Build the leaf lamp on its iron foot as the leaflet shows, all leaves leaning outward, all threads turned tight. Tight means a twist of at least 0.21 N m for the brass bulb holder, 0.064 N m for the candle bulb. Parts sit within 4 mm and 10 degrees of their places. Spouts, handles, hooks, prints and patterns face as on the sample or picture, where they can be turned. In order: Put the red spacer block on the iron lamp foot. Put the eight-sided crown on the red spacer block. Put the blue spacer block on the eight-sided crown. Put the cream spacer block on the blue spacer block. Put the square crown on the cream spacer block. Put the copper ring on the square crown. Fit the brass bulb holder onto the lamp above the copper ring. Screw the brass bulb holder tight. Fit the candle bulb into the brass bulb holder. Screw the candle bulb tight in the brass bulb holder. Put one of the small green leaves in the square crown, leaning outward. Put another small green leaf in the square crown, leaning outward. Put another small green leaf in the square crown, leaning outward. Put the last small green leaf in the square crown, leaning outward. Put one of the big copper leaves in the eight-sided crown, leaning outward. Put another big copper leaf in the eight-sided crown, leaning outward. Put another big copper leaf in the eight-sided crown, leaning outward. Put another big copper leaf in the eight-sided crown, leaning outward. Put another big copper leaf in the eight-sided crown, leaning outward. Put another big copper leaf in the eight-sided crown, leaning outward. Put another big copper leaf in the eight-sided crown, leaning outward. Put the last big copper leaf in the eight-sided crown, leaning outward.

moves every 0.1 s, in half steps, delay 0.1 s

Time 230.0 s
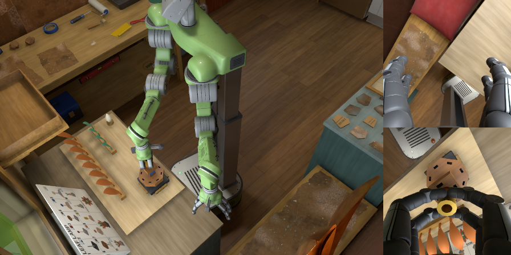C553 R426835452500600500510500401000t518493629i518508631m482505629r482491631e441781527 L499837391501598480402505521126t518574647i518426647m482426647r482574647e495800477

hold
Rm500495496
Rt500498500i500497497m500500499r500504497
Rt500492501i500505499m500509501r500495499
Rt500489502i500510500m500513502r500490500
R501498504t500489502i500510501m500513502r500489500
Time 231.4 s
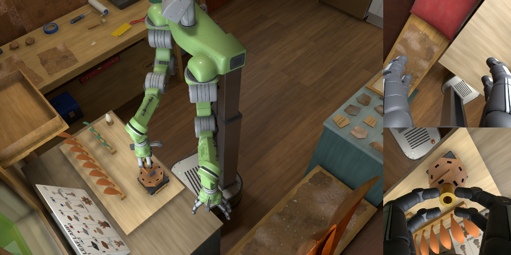C553 R426828452500600500510500400021t518482631i518519631m482519630r482481631e441778527 L499837391501598480402505521126t518574647i518426647m482426647r482574647e495801477

R463492526500468500500t500493499i500506500m500506500r500494500
R446496537500466500500t500494500
R432500548500464500500
R423502556500462500500
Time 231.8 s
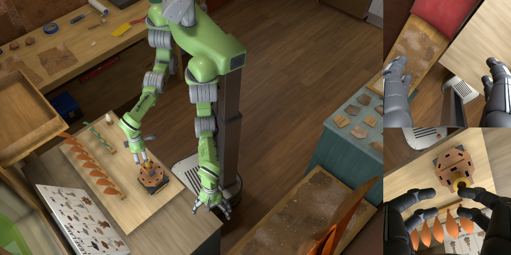C553 R417827457500600500532500405033t518475631i518524631m482524630r482476631e438780530 L499837391501598480402505521126t518574647i518426647m482426647r482574647e495801477

R418506565500462500500
R416506571500464500500
R417508575501464501500
R420510578501464501500
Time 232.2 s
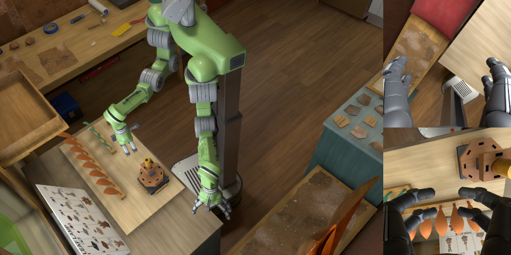C553 R400828470501600499555499417034t518475631i518525631m482525630r482475631e433783537 L499837391501598480402505521126t518574647i518426647m482426647r482574647e495801477

R425512581501466501500
R428514584501466501500
R431516587501466501500
R434516589501466501500
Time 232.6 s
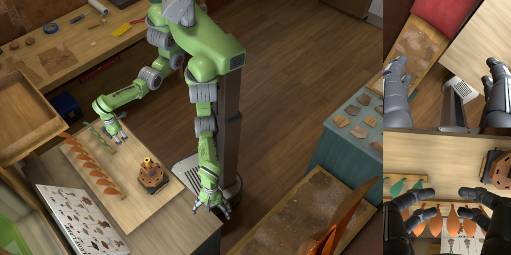C553 R385831487500600500574499433034t518475631i518525631m482525630r482475631e430788545 L499837391501598480402505521126t518574647i518426647m482426647r482574647e495801477

R437518592501466501500
R441520594500466500500
R445522595500466500500
R448524598501466501500
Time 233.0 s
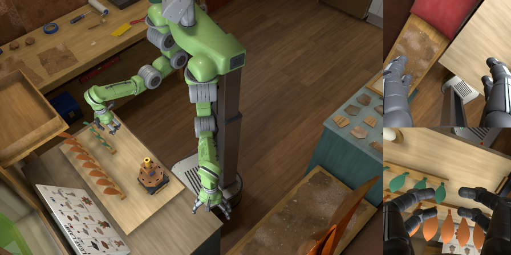C553 R372835505501600499588499453034t518475631i518525631m482525630r482475631e428793553 L499837391501598480402505521126t518574647i518426647m482426647r482574647e495801477

R454526601501466501500
R458528599501464501500e502520533
R464532599501464501500
R468536598501462501500
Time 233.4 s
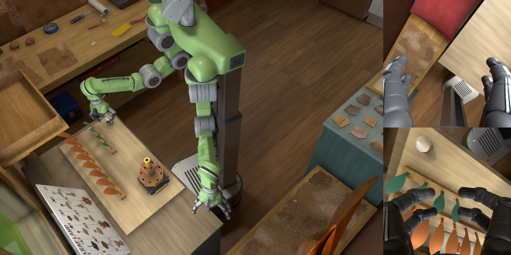C553 R362840525501600500597499476034t518475631i518525631m482525630r482475631e427798559 L499837391501598480402505521126t518574647i518426647m482426647r482574647e495801477

R472540593501462501500
R476544584501462501500
R483548571501464501500
R490548552501466501500
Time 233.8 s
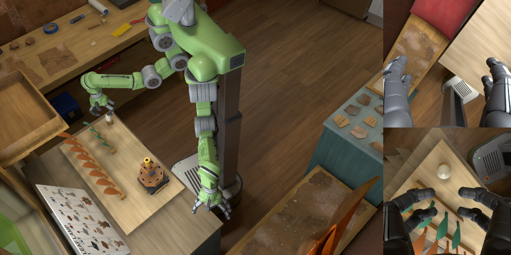C553 R356849543501600500600499502034t518475631i518525631m482525630r482475631e427805565 L499837391501598480402505521126t518574647i518426647m482426647r482574647e495801477

R496542533501472501500
R499532516500482503500
R500516506499492501500
hold
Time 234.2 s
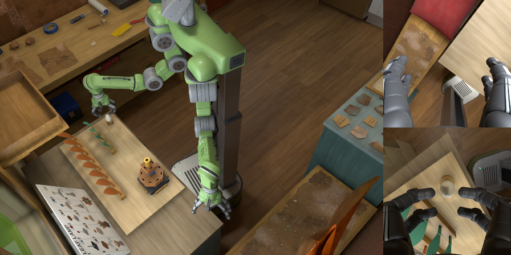C553 R355857549500600500598500519034t518475631i518525631m482525630r482475631e428811567 L499837392501598480402505521126t518574647i518426647m482426647r482574647e495801477

hold
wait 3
R503498500
hold
hold
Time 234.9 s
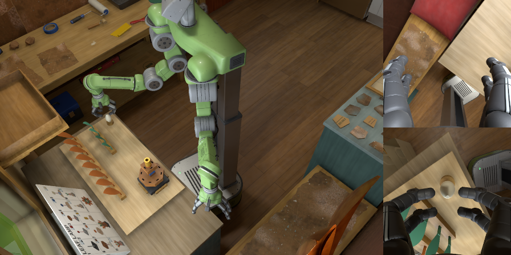C553 R355857549500600500598500520034t518475631i518525631m482525630r482475631e428811567 L499837391501598480402505521126t518574647i518426647m482426647r482574647e495801477

R501500501
hold
R501506501
R501522501501498501500
R504540501503498500500
R504552501
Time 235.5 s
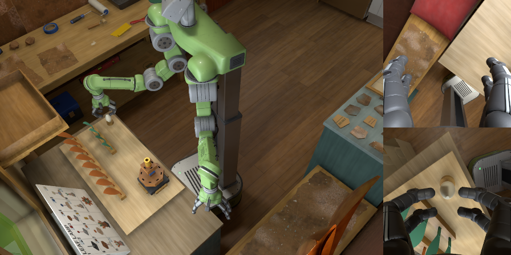C553 R355859549500600500598500520034t518475631i518525631m482525630r482475631e428812567 L499837391501598480402505521126t518574647i518426647m482426647r482574647e495801477

R501550501
R501542501
R503528503
R503514503
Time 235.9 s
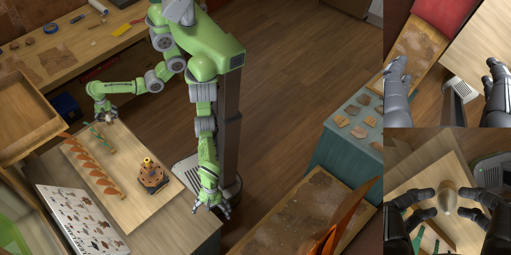C553 R355869549501600501598499520034t518475631i518525631m482525630r482475631e429815567 L499837391501598480402505521126t518574647i518426647m482426647r482574647e495801477

hold
hold
Rt500506500i500496500m500496500r500504500
Rt500512500i500490500m500491500r500510500
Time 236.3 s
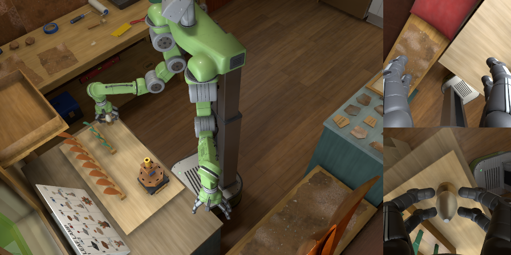C553 R355871549500600501598499520034t518475631i518525631m482525630r482475631e430816567 L499837392501598480402505521126t518574647i518426647m482426647r482574647e495801477

Rt500513500i500488500m500488500r500512500
Rt500501500i500497500m500497500r500503500
Rt500499498i500497498m500497498r500503498
Rt500500497i500496496m500496497r500504496
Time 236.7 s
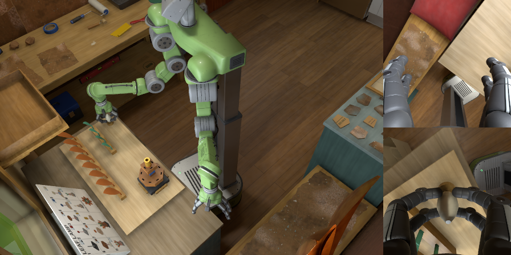C553 R355871549500600501598499520015t518485631i518516631m482516631r482484631e430816567 L499837391501598480402505521126t518574647i518426647m482426647r482574647e495801477

R501492501t500505497i500492496m500492496r500508496
R500474500
R500452497t500504499i500494498r500506498
R503432492500496500500
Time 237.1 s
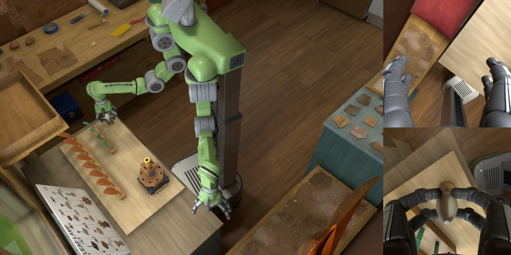C553 R355868549500600501598500520012t518486629i518513629m482513628r482487629e429815567 L499837391501598480402505521126t518574647i518426647m482426647r482574647e495801477

R503420480500488500500
R503412458500480500500m500495498
R507412436500472500500
R512420419499466499500
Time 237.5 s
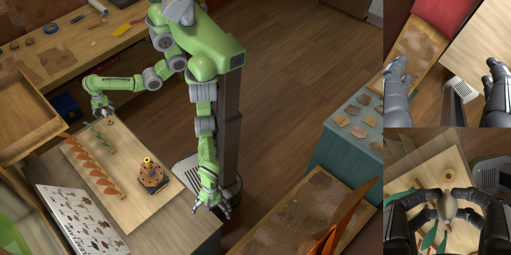C553 R356852543499600501595500530011t518486629i518513629m482513629r482487629e427809565 L499837392501598480402505521126t518574647i518426647m482426647r482574647e495801477

R517428409499464499500
R521438402499462499500
R528446401500462500500
R535452399499462499500
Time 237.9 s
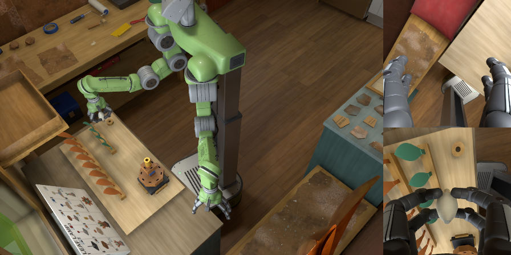C553 R359838524500600501584500553011t518486629i518513629m482513629r482487629e424800559 L499837391501598480402506521126t518574647i518426647m482426647r482574647e495801477

R541456399499462499500
R548460401499460499500
R555464402499460499500e507456462 Le500502500
R560470405499462499500
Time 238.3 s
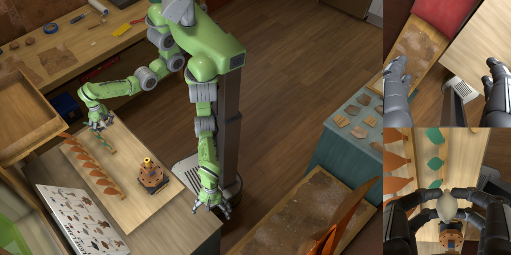C553 R368829503500600501566499575011t518486629i518513629m482513629r482487629e423793550 L499837391501598480402505521126t518574647i518426647m482426647r482574647e495801477

R563470408497462500500
R570476412497462500500
R575474413497462500500
R580478419499462499500
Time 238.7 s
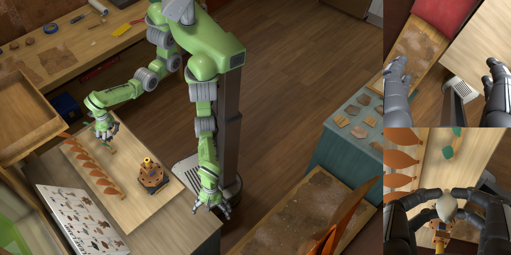C553 R381824484500600501544499590011t518486629i518513629m482513629r482487629e425786542 L499837391501598480402505521126t518574647i518426647m482426647r482574647e495801477

R584478423499462499500
R589480427499462499500
R592482433499462499500
R596484437499462499500
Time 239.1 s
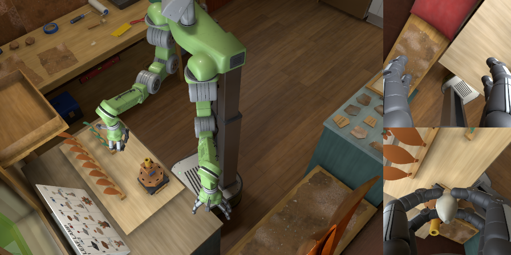C553 R398820467500600501518499598011t518486629i518513629m482513629r482487629e429783534 L499837391501598480402505521126t518574647i518426647m482426647r482574647e495801477

R599486443499462499500
R599488449499464499500
R592492459499466499500
R571496471497474500500
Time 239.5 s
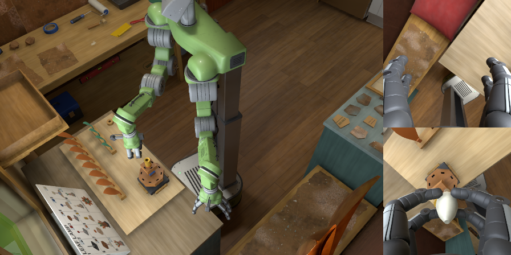C553 R418817455500600501492499600011t518486629i518513629m482513629r482487629e436780526 L499837391501598480402505521126t518574647i518426647m482426647r482574647e495801477

R545500486497482500500
R521500496499490499500
hold
hold
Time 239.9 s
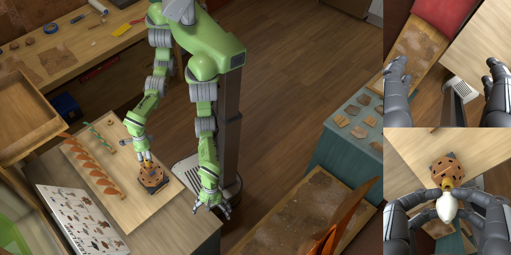C553 R427817452500600500480500598011t518486629i518513629m482513629r482487629e440780523 L500837391501598480402505521126t518574647i518426647m482426647r482574647e495801477

hold
hold
hold
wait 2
R500506506501500501500
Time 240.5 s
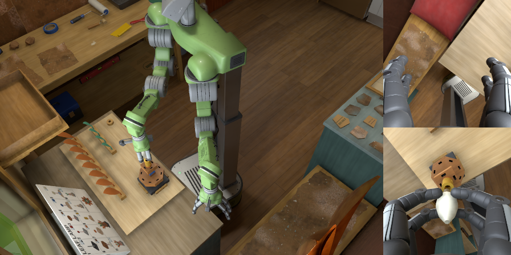C553 R426817452500600500480500598011t518486629i518513629m482513629r482487629e440780523 L499837391501598480402505521126t518574647i518426647m482426647r482574647e495801477

R499512507
R500514506
R501510504e500502503
R501510504e501496504 Le500500500
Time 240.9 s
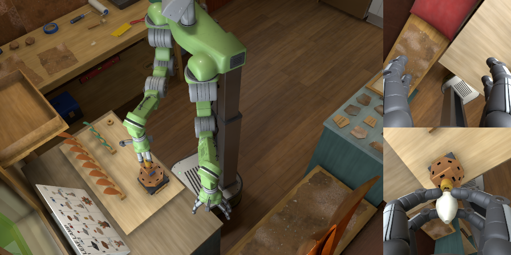C553 R426820452500600501480499598011t518486629i518513629m482513629r482487629e440781524 L499837391501598480402505521126t518574647i518426647m482426647r482574647e495801477

R501510504e500498503
R500510503e500504500
R501508501499500501500e501500501 Le500504497
R501506501
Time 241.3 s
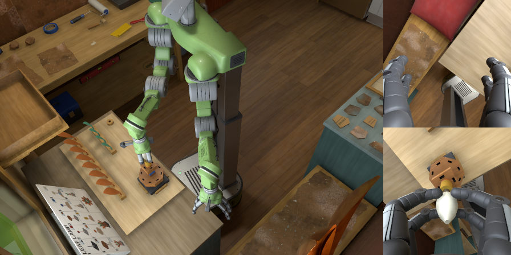C553 R426822452500600501480499598011t518486629i518513629m482513629r482487629e440781524 L499837391501598480402505521126t518574647i518426647m482426647r482574647e495801477

R501504504t500504498i500494497m500496499
R501502504
hold
hold
R501500504500544500500
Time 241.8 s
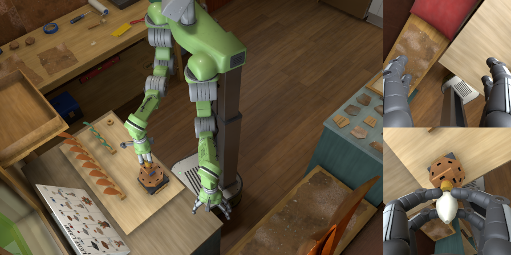C553 R426823452499600500480499598011t518487629i518513629m482513629r482487629e440781525 L499837391501598480402505521126t518574647i518426647m482426647r482574647e495801477

R501500504500586500500
R501500504499608501500
R501500504499610501500
R501500504499610501500
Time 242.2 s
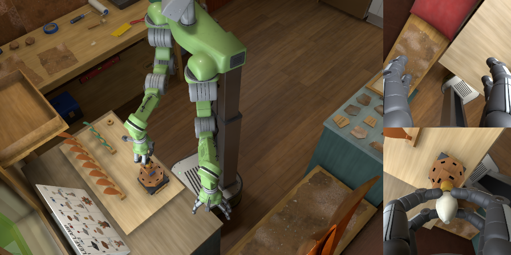C553 R426823452499600501536500593011t518487629i518513629m482512629r482487629e440778526 L499837391501598480402505521126t518574647i518426647m482426647r482574647e495801477

R500500503500610500500e500490500
R500500503500610500500
R501500504499610501500e499498499
R501500504499610501500e500504500 Le500494500
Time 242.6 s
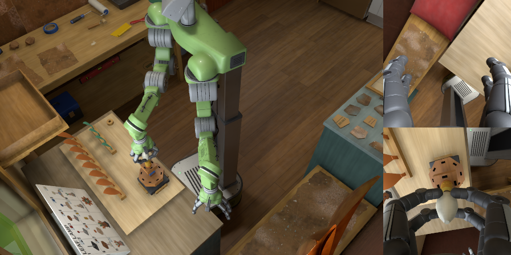C553 R426823452500600501591500541011t518487629i518513629m482512629r482487629e440775526 L499837391501598480402505521126t518574647i518426647m482426647r482574647e495802477

R501500504499610501500e499506499
R501500504500612500500e499502499
R501500504499610501500e499502499
R501500504499610501500e500502500
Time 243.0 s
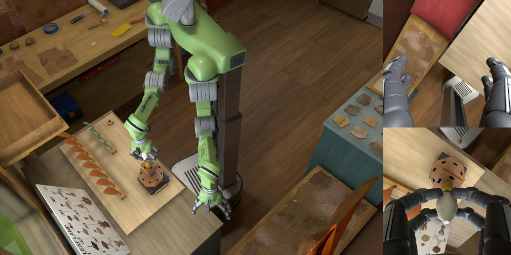C553 R426823452499600501593501464010t518487629i518513629m482512629r482487629e441776526 L499837391501598480402505521126t518574647i518426647m482426647r482574647e495801477

R501500504499610501500e500500500
R501500504499610501500e499502499
R501498504499610501500e500500500
R501498504497610500500e500502500
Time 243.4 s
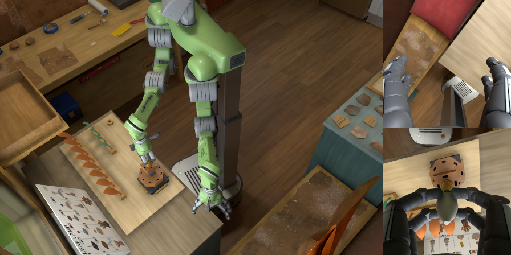C553 R426823452499600501542501409010t518487629i518513629m482512629r482487629e441776526 L499837391501598480402505521126t518574647i518426647m482426647r482574647e495801477

R501498504497610500500e500500500
R501498504499610501500e499500499
R501498504500610500500e500500497
R501498504500610500500
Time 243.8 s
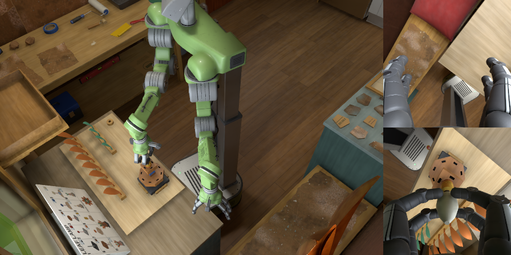C553 R426823452499600501466500406010t518487629i518513629m482513629r482487629e441776526 L499837391501598480402505521126t518574647i518426647m482426647r482574647e495801477

R501498504499610501500e500500500 Le500498497
R501498504499610501500e500502500
R501498504497610500500e500504500
R501498504499610501500e499498499
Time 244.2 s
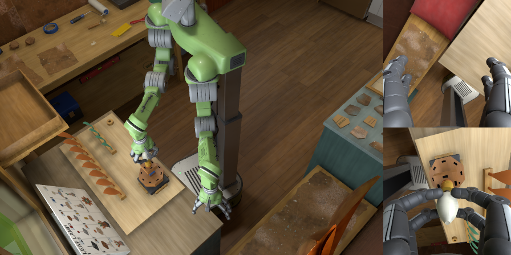C553 R426823452499600501410500457010t518487629i518513629m482513629r482488629e441776526 L499837391501598480402505521126t518574647i518426647m482426647r482574647e495801477

R501496504499610501500e500500497
R501496504499610501500e500498497
R501494504499604501500
R501494504499568501500e500494500
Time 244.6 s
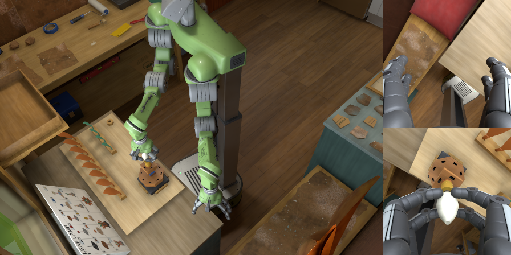C553 R426823452499600501405499532010t518487629i518513629m482513629r482488629e441776526 L499837391501598480402505521126t518574647i518426647m482426647r482574647e495801477

hold
Rt500503498m500495497
hold
Rt500502498i500495497m500496498r500504498
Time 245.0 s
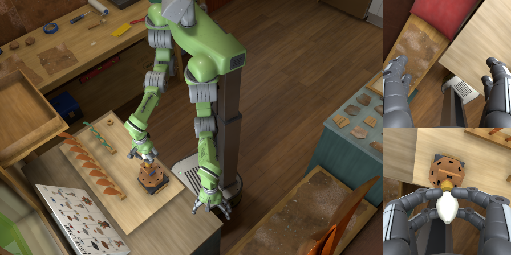C553 R426823452499600501414499551011t518487629i518513629m482513629r482487629e441775526 L499837391501598480402505521126t518574647i518426647m482426647r482574647e495801477

Rt500501499i500498499m500499499r500501499
Rt500499500i500501500m500501500r500499500
Rt500499500i500502500m500502500r500499500
Rt500498500i500502500m500502500r500498500
Rt500498500i500503500m500503500r500497500
Rt500495500i500505500m500505500r500495500
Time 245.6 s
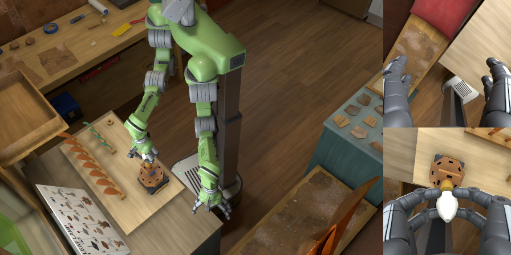C553 R426823452499600501414499551015t518485630i518515630m482515630r482485630e441775526 L499837391501598480402505521126t518574647i518426647m482426647r482574647e495801477

Rt500494500i500506500r500495500
Rt500496501i500504501m500504501r500496501
Ri500501501
R500500503500494500500
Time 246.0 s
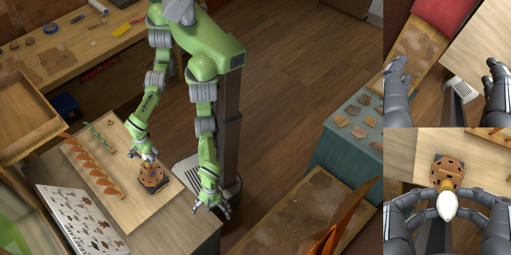C553 R426823452499600501414499551026t518479630i518521630m482520630r482480630e441775526 L499837391501598480402505521126t518574647i518426647m482426647r482574647e495801477

R500500503500456500500
R500498503500414500500
R501498504501390499500
R501500504501386499500
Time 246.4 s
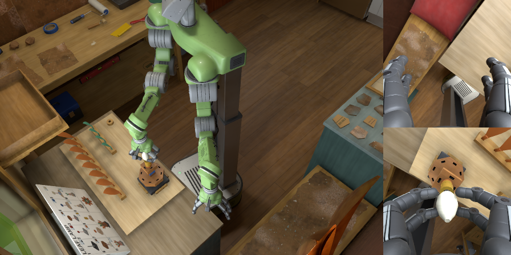C553 R426823452499600500401499514025t518479631i518520631m482520631r482480631e441776526 L499837391501598480402505521126t518574647i518426647m482426647r482574647e495801477

R500500503500386500500
R500500503500384500500
R501498501501384499500
R501498501501386499500e499500496
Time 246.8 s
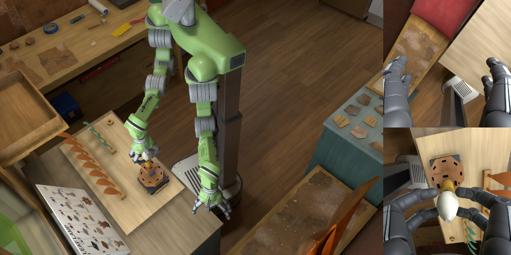C553 R426823452499600500422499437025t518479631i518520631m482520631r482480631e440780525 L499837391501598480402505521126t518574647i518426647m482426647r482574647e495801477

R500498503501386499500
R501500504500384500500e500502500
R501500504499384499500e500502500
R501498504500386500500
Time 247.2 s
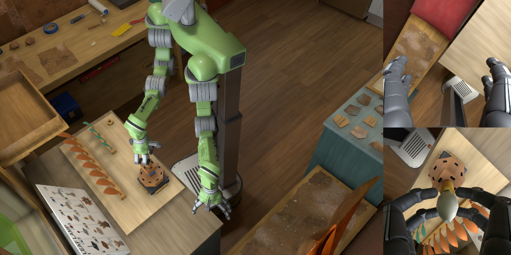C553 R426823452499600500492500400025t518479631i518520631m482520631r482480631e440781525 L499837391501598480402505521126t518574647i518426647m482426647r482574647e495800477

R500498503501386499500e499500496
R501500501500384500500e499498496
R501500501500384500500e499496499
R501500504500386500500e499500499
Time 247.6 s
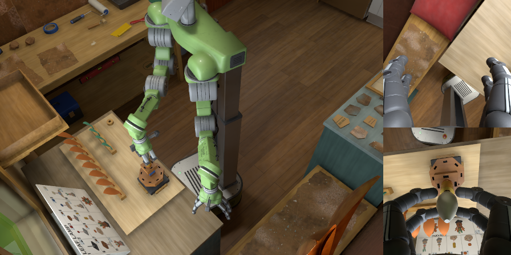C553 R426823452500600500567500426025t518479631i518520631m482520631r482480631e440781525 L499837391501598480402505521126t518574647i518426647m482426647r482574647e495800477

R501498504500386500500e497500497
R500498503500384500500e497502497
R500498503500384500500e497500497
R500498503500384500500e499498499
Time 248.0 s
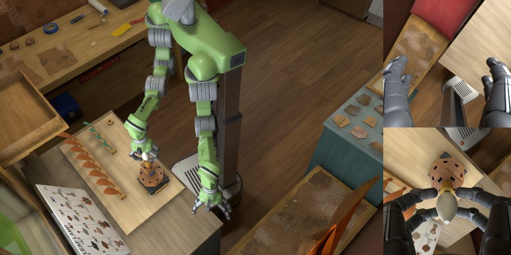C553 R426823452500600500600500498025t518479631i518520631m482520631r482480631e440781525 L499837391501598480402505521126t518574647i518426647m482426647r482574647e495800477

R501500504500386500500e499500499
R501500504500386500500e499502499
R501500504500384500500e499500499
R501498501500384500500t500504500i500497500m500497500r500503500e499500499
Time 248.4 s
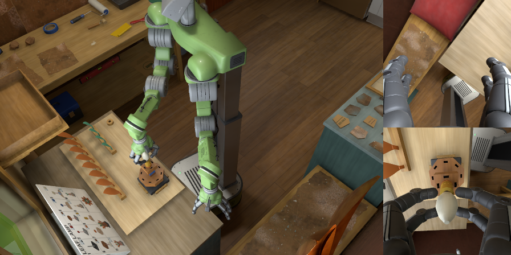C553 R426823452500600501571500571025t518479631i518520631m482520631r482480631e440781525 L499837391501598480402505521126t518574647i518426647m482426647r482574647e495800477

R501500501500384500500t500506500i500495500m500495500r500505500e499500499
R500500503500392500500i500495500
R501498504499430499500t500504500i500495500m500495500r500505500
R501498504499480499500i500495500m500495500r500505500
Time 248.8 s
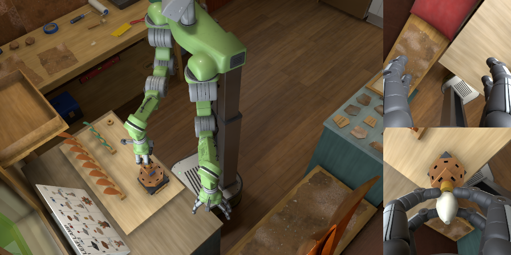C553 R426823452500600501501499600015t518485631i518516631m482516631r482484631e440782525 L499837391501598480402505521126t518574647i518426647m482426647r482574647e495800477

R501498504500538500500t500499500i500498500
R500500503500582500500t500499499i500497498m500498499r500502499
R501500501499606501500t500502497i500495496m500495496r500505496
R500500503500610500500t500504497i500494496m500495496r500505496
